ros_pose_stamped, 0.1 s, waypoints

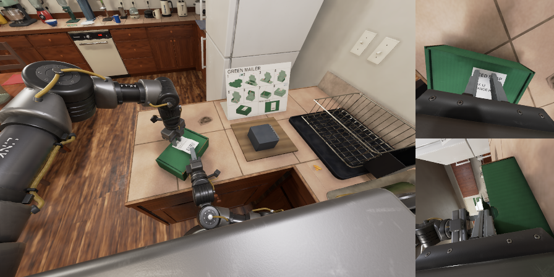R 489 -18 91, 100 6 0, 0 0 -100, 0. L 558 50 90, 2 3 -100, 76 -65 0, 25. Head -12 52. Camera 124 -15 644, 60 -13 -79, -21 -98 0
right_pose: {position: {x: 0.4891, y: -0.0178, z: 0.0907}, orientation: {x: -0.514, y: 0.487, z: -0.484, w: 0.514}}
right_gripper: {position: 0.0002}
left_pose: {position: {x: 0.5579, y: 0.0498, z: 0.0902}, orientation: {x: -0.909, y: -0.416, z: -0.015, w: 0.008}}
left_gripper: {position: 0.0253}
head: {pan: -0.208, tilt: 0.909}

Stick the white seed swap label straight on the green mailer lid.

right_pose: {position: {x: 0.4904, y: -0.0169, z: 0.0954}, orientation: {x: -0.514, y: 0.487, z: -0.483, w: 0.515}}
right_gripper: {position: 0.0102}
left_pose: {position: {x: 0.5577, y: 0.0493, z: 0.0790}, orientation: {x: -0.909, y: -0.416, z: -0.017, w: 0.007}}
head: {pan: -0.203, tilt: 0.907}
